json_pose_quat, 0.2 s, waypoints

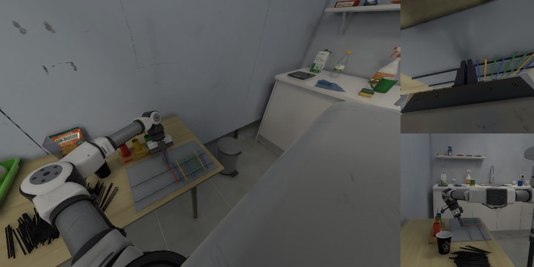R 671 -209 31, -40 6 -92, -16 -99 1, 3. Base. Camera 234 -56 570, 58 -50 -64, -66 -75 0
{"arm": {"position": [0.671, -0.209, 0.031], "rotation": [0.014, -0.975, 0.080, 0.205], "gripper": 0.003}, "base": [0.000, 0.000, 0.000]}

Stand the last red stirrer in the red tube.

{"arm": {"position": [0.680, -0.203, 0.067], "rotation": [0.014, -0.987, 0.076, 0.140], "gripper": 0.000}, "base": [0.000, 0.000, 0.001]}
